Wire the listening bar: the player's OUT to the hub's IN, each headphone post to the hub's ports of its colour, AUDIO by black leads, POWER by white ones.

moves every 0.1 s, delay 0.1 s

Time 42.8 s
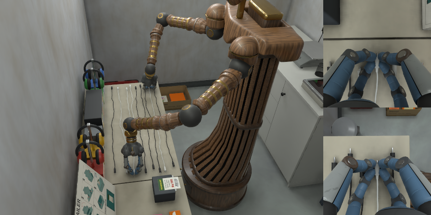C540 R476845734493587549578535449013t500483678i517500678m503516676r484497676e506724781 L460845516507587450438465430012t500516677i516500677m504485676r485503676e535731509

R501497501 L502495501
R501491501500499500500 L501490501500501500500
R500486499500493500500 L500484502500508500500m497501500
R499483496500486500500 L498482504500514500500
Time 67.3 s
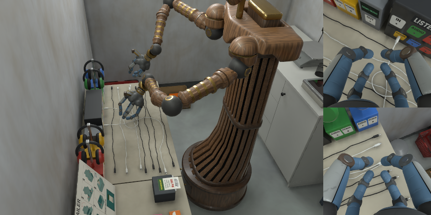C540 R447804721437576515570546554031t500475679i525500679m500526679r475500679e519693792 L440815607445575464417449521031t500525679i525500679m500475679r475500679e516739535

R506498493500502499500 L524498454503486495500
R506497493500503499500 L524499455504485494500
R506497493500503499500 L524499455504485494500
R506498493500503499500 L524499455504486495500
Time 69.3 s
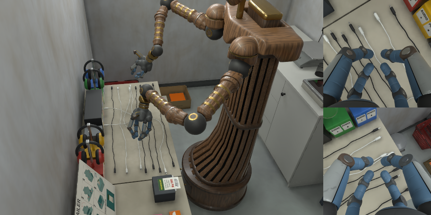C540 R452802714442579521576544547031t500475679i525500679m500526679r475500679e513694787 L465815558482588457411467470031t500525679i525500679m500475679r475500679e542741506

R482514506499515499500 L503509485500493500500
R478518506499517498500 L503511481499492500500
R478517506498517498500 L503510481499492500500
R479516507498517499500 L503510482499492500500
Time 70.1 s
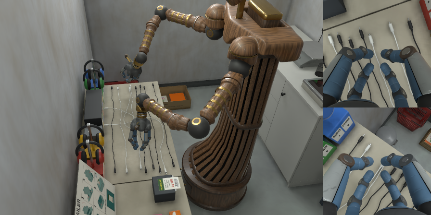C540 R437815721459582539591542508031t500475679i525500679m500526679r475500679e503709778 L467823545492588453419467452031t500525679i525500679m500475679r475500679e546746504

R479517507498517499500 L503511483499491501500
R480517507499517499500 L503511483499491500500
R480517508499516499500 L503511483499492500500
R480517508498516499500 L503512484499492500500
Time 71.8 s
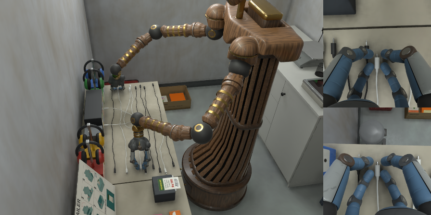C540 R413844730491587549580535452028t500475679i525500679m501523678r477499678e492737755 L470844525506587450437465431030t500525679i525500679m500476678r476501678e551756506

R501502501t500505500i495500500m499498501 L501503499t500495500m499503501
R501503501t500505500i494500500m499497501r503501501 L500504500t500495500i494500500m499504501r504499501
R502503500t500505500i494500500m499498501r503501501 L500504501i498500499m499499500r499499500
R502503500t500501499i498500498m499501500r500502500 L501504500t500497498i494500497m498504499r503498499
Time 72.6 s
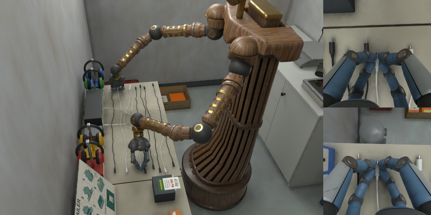C540 R413845730491587549580536452014t500483678i516500677m503517676r484497677e492738754 L469845526506587450437465431011t500516677i514500677m504485677r485504677e550757506

R502490500500498500500 L501491500500501500500
R501486500500493500500 L501486501500507500500
R502484498500487500500 L500483503500514500500
R502487494500484500500 L496486507500517500500
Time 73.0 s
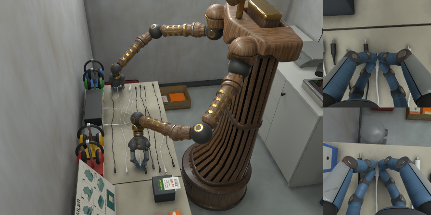C540 R412842729489587549582535455015t500484677i516500677m501519677r482498677e493735757 L469842526504587450433465434012t500515677i512500677m502484678r484503678e551755505

R499490489500484500500 L491490511500517500500
R498494487500484500500e497491498 L488494512500517500500
R497496486500484500500 L488497513500517500500
R499497485500484500500 L489498513500518500500
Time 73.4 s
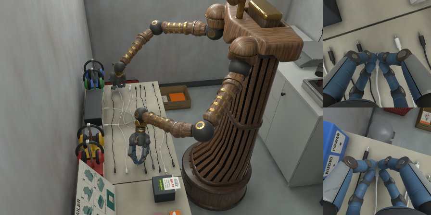C540 R412838725478586545591535477015t500484677i516500677m501519677r482498677e494730760 L465838530491587451419465453012t500515677i512500677m502484678r484503678e551750502

R501498485499484500500 L491498514500518501500
R501498485499484500500 L492498515501517501500
R501499486500484500500 L492498515501517500500
R501500486500484500500 L492500515500517500500
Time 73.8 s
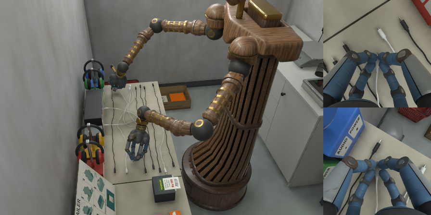C540 R411837718468587538594535499015t500484677i516500677m501519677r482498677e494727762 L460837536478587455409465477012t500515677i512500677m502484678r484503678e551746501

R502501486500484500500 L493501516500517501500
R502501485499483500500 L494501516501517501500
R503501485499484500500 L494500516501517500500
R503501486499484500500 L495501516500518500500
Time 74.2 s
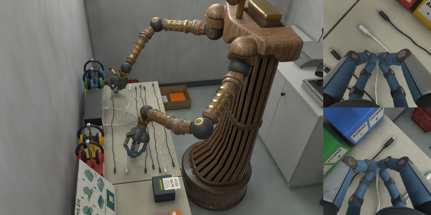C540 R410838711459587529591535523015t500484677i516500677m501519677r482498677e495726764 L456838543467587462406465501012t500515677i512500677m502484678r483503678e550743501

R502502485500484500500e500498500 L495502516500518500500
R501503486500484501500e499496499 L494502515501517500500
R499503486499484500500e499497499 L492502515501517500500
R494503490499484500500 L490503511501517501500
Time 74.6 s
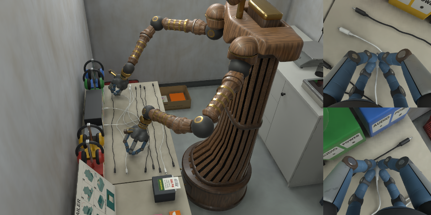C540 R411838705454587520584535542015t500484677i516500677m501519677r482499678e495724765 L453839550460587471409465523012t500515677i512500677m502484678r483503678e550740500

R490503495500484500500 L488503507501517501500
R488502500500483500500 L486503500500517500500
R487501502499485500500 L486503495500516500500
R491503503499491500500 L491504496501510500500
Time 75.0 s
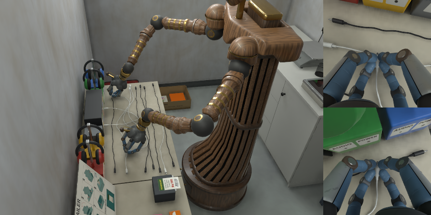C540 R406840701451587507569535564015t500484677i516500677m501519677r482499678e496723766 L447841554453587484419465548012t500515677i512500677m502484678r483503678e549737499

R495504502 L495504497
R499503500 L498502499
hold
hold
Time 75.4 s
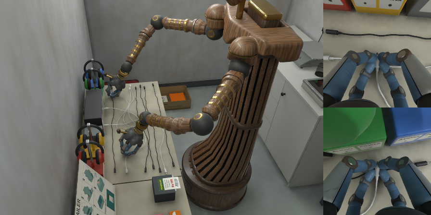C540 R403842701450587502564535569015t500484677i516500677m501519677r482499678e496723766 L444842553452587489424465555012t500515677i512500677m502484678r483503678e549735499

hold
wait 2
R501499501 L502499501
L502499502
R501499501
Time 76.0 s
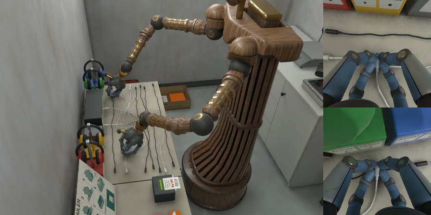C540 R403842702450587502564535568015t500484677i516500677m501519677r482499678e496723766 L444842553452587489424465555012t500515677i512500677m502484678r483503678e549735499

hold
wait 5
R498499501 L500500500
R496498501t500497501i503500501m499501500r498501500 L499500500t500503501i504500501m498499499r499497499
R497499500t500492501i508500502m499505501r494501501 L499500500t500508501i510500501m498493500r494497500
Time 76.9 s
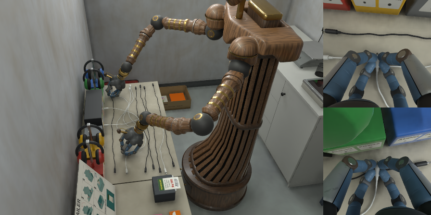C540 R403842702450587502564535568015t500484677i516500677m501519677r482499678e496723766 L444843553452587489424465555012t500515677i512500677m502484678r483503678e549736499

Rt500490501i510500502m499507501r492501501 Lt500511502i514500502m498490501r491498501
R501498500500500502500t500493501m500506501r493501501 L501497501500501502500t500508501m498491501r491499501
R503496500500500504500i505500501m500504501 L503495501499501504500r494500501
R514496501500499508500 L511495500498501508500
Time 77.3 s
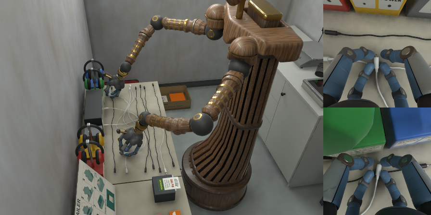C540 R401842702450587502564535568029t500475678i523500678m500524678r476499678e496723766 L443843553452587489424465555028t500524679i522500678m501477678r477500678e549736499

R523496503500498512500 L519495501497501512500
R522498502500498514500 L519497502496501514500
R514500500500498514500 L513500503497501514500
R506502499500499509500 L506502502498501509500
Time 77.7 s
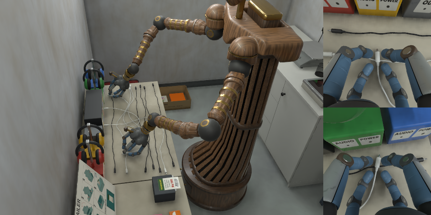C540 R408840702437577501556545570033t500473679i526500679m500526679r473500679e502728774 L449840553438577486432455558034t500526679i527500679m500473679r473500679e559742495

hold
R500500500500500501500
hold
hold
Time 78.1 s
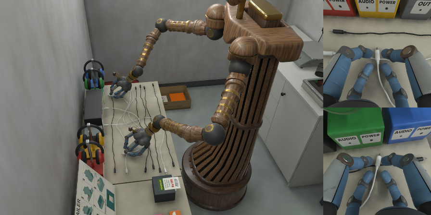C540 R409841702431572501552549570033t500473679i527500679m500526679r473500679e504733777 L450841554432572486436451559034t500526679i527500679m500473679r473500679e563748495

hold
hold
R494501499500505500500t500505500i495500500m500496500r505500500 L496501501500497500500t500495500i495500500m500505500r506500500
R488504498500509500500 L492503502500494500500
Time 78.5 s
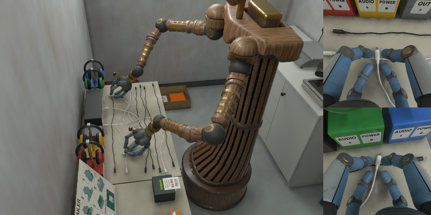C540 R409841702431572501551549570033t500473679i527500679m500526679r473500679e504733777 L450841554432572486436451559034t500526679i527500679m500473679r473500679e564748495

R491507498500507500500t500505500i495500500m500495500r505500500 L494506503500495500500t500495500i495500500m500506500r506500500
R498506500t500505500i494500500m500495500r505500500 L499507501t500495500i495500500m500506500r506500500
R503503500500501501500t500505500i495500500m500495500r505500500 L503505501t500495500i495500500m500506500r506500500
R504502501t500505500i494500500m500495500r504500500 L504503501t500495500i495500500m499505500r505499500
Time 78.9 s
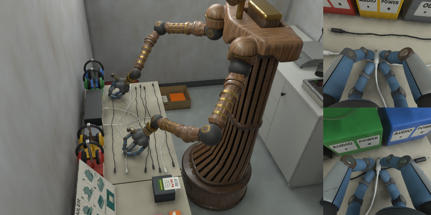C540 R405843702431572507558549565024t500479679i522500679m500522679r479500679e502737772 L447843554433572482432451555023t500521679i522500679m500478679r479500679e560751497

R503503500t500505500i494500500m500495500r505501500 L503502501t500495500i494500500m499505500r505499500
R502503500t500505500i494500500m500495500r505501500 L502502500t500495500i494500500m499500500r500499500
Rm499498500r504501500 L502502500t500499499i498500499m498501499r502498499
R501501500t500503498i494500497m498496498r504501498 L502502500t500495498i493500496m498507497r508498497
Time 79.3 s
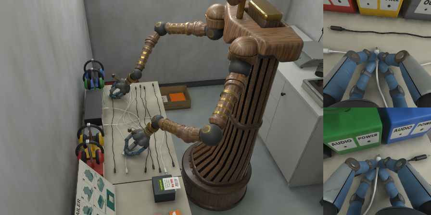C540 R406844702431572507558549565009t500486679i514500680m502515679r485499679e502738772 L448844555433572482432451555009t500514679i515500680m502485679r486502679e561752498

Rt500507496i489500494m498490495r509502495 L502501500t500492495i489500493m498512494r513498493
R501499501t500501500i499500499m497497500r502502500 L502499500t500490495i486500492m498515492r515497492
R501493501m497497501r502502501 L501493500m497514492r514497492
R502487500500499500500t500502499i496501498m498496498r504502498 L501487501
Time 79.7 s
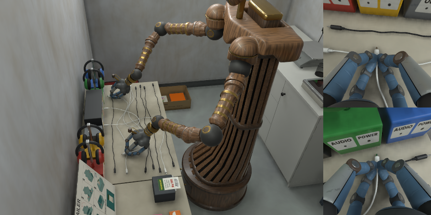C540 R407844702431572507558549565005t500488678i511499678m502514679r487498679e502738772 L449845554433572482432451555003t500510677i510500676m503488678r488503678e561752497

R504479495500493500500t500501500i499500500m498497499r503501499 L500478506500503500500
R506474491500488500500m498497498 L499474510500506500500r514497492
R504481495500491500500m498496498r504502499 L500481508500505500500m497514492
R502493499m497495498
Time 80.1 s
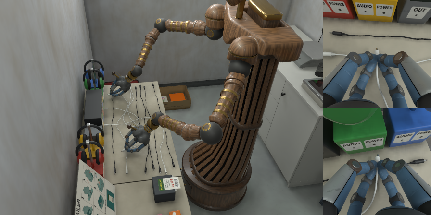C540 R408837699430572501551549570007t500488679i512500679m501515680r485499680e503731775 L448837557432572485435451558003t500510677i509500676m503487678r488503678e560746496

R501500500500499500500i499500499r505502497
R500500500m497494497 Lt500501500i502500501m497502499r502498499
Rr506503497 Lt500497499i496500498m497507496r508498496
Rm496494497 Lt500493496i490500494m498513492r514497492
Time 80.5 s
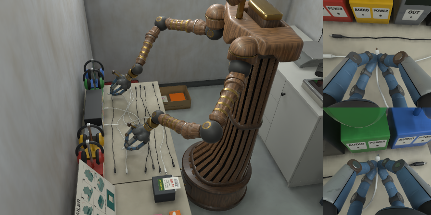C540 R408835699430572498549549572007t500488680i513500679m501514680r486499680e503729776 L448835557432572486436451559004t500510677i510500676m503487678r487502679e560744495

Rm496494497r507503497 Lt500492495i489500493m497515491r515497491
Rm496493496
R501499500i499500500r507504496
R505495497m495492496r508504496 Li489500494
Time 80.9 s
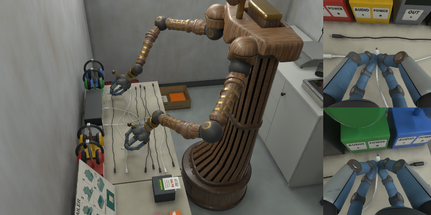C540 R408835699430572498549549572007t500488680i513500679m501514680r486499680e503729776 L448835557432572486436451559004t500510677i510500676m503487678r488502678e560744495

R518485488500499502500 Lt500492496
R530475480500498503500 Lr515498491
R534472476500498503500m495491495r508505495
R533473474499498503500m494491495r509505495
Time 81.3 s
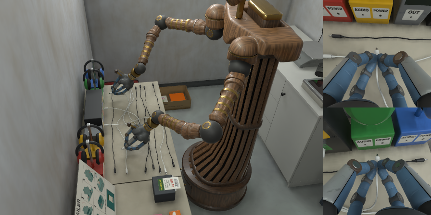C540 R415829694429570497547550573006t500488680i513500680m501514680r486499680e504727778 L448835558432572486436451559004t500510677i510500677m502487678r488502679e560744495

R531476470499498503500
R529480467500498503500m494491495
R523486461500498503500m494490494r510505494
R517492456500498503500
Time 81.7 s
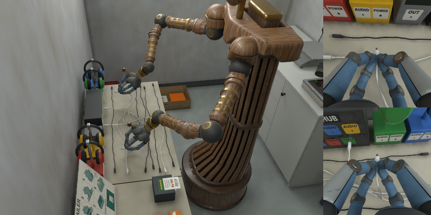C540 R427820683426567495543553574006t500488680i513500680m501513680r486499680e502725776 L448835557432572486436451559004t500510678i510500677m502487678r488502679e560744495

R508502454500498503500m493490494r510506494e482520464
R500510454500498503500m493490494
R493516456500498503500r511506494
R488519460499498503500m493489494r511507494
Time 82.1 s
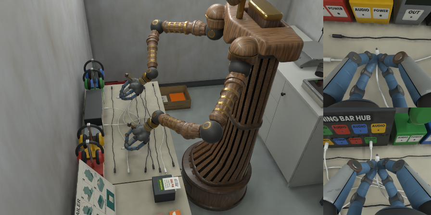C540 R431819661423564492538554575006t500488680i513500680m501513679r487499679e494732761 L448835557432572486436451559004t500510678i510500677m502487678r488502679e560744495

R482523464499497504500
R477525470499497504500m492489494r512507494
R471527479m492488494
R471524488499499502500
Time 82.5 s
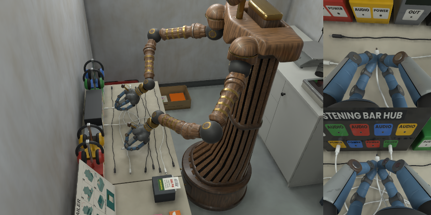C540 R424828646421560490533556576006t500488680i513500680m501513679r487499679e490741745 L448835557432572486436451559004t500510678i510500677m502487678r488502679e560744495

R483513496m492488493r513507493
R496503501m492488493r513508493
R500498503500499500500m491487493
Rm491487492r514508492
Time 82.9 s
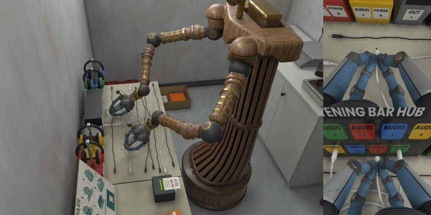C540 R414836640420559489531557576006t500488680i513500680m501513680r487499680e489746739 L448835557432572486436451559004t500510678i510500677m502487678r488502679e560744495

hold
hold
Rr514509492
R500499502m491486492r515509492
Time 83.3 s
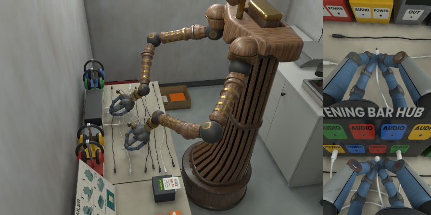C540 R415836641420559488531557576006t500488680i513500680m501513680r487499680e489745740 L448835557432572486436451559004t500510678i510500677m502487678r488502679e560744495

hold
Rm490486491r515509491
hold
Rm490485491
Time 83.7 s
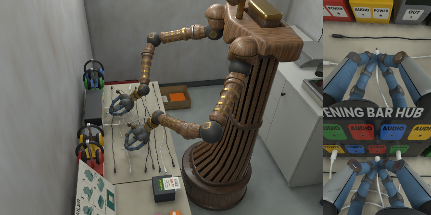C540 R414836641420559488531557576006t500488680i513500680m501513680r487499680e489745740 L448835557432572486436451559004t500510678i510500677m502487678r488502679e560744495

Rr515509491
R497500500
R493501499r516510490
R492502499m489484490
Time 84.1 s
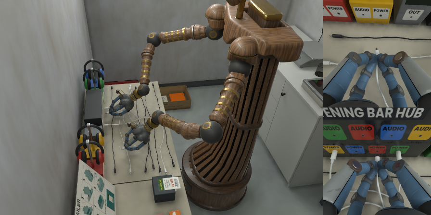C540 R414836641420559488531557576006t500488680i513500680m501513679r487499680e489745739 L448835557432572486436451559004t500510678i510500677m502487678r488502679e560744495

R494503500
R497503501
R499501501
R499498501r517510489
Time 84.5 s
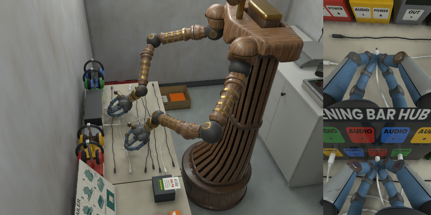C540 R411837640420559488531557576006t500488680i513500680m501513679r487499679e489746738 L448835557432572486436451559004t500510678i510500677m502487678r488502679e560744495

R498496501
R498497501m488483489r517511489
R498499501
R498500501r518511489
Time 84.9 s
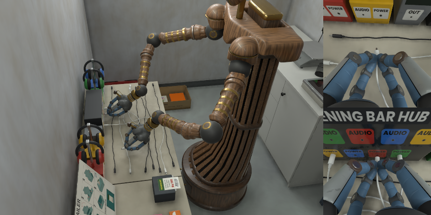C540 R410837640420559488531557576006t500488680i513500680m501513679r487499679e489745738 L448835557432572486436451559004t500510678i510500677m502487678r488502679e560744495

hold
hold
R498498501m488482489
R497496502r519511488
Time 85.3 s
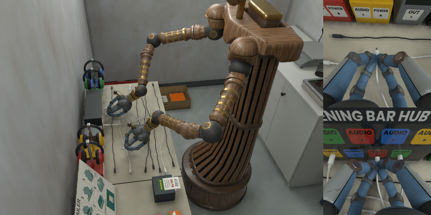C540 R410837640420559488531557576006t500488680i513500680m501513679r487499679e489745738 L448835557432572486436451559004t500510678i510500677m502487678r488502679e560744495

R496496502
R495498501
R493499501m488481489r520512488
R492498501
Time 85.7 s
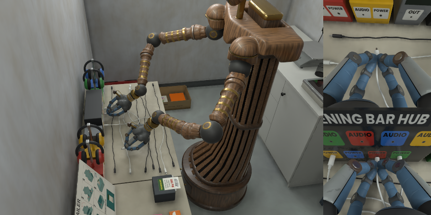C540 R409837640420559488531557576006t500488680i513500680m500513679r487499679e488745738 L448835557432572486436451559004t500510678i510500677m502487678r488502679e560744495

R491498501m488481488
R490498500r521511487
R489498500m488479487
R491499500r522511487
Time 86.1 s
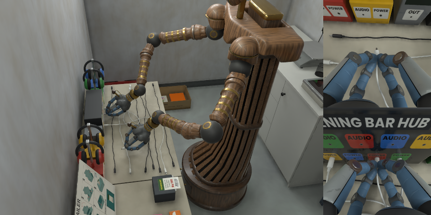C540 R408836640421560488531557576007t500488680i513500680m500514680r486500680e488745737 L448835557432572486436451559004t500510678i510500677m502487678r488502679e560744495

hold
Rr522510486
R492498501m489478486r523510486
hold
Rt500498499i501500499m489480486r521510486
R495498501t500493499i507500499m489486487r515510486
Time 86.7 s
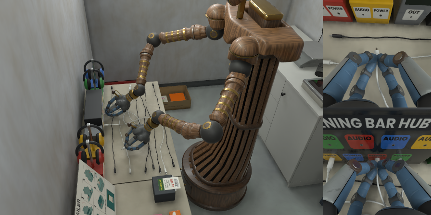C540 R408837640421560488531556576007t500488680i513500680m500514680r486500680e488744737 L448835557432572486436451559004t500510678i510500677m502487678r488502679e560744495

R498498502t500487500i512500500m489493488r507510487
R500498502i511500500m489495489r505510488
R503498501t500494500m490496491r504510490 L501496503
R506498501m491497494r504509493 L501486515500500502500
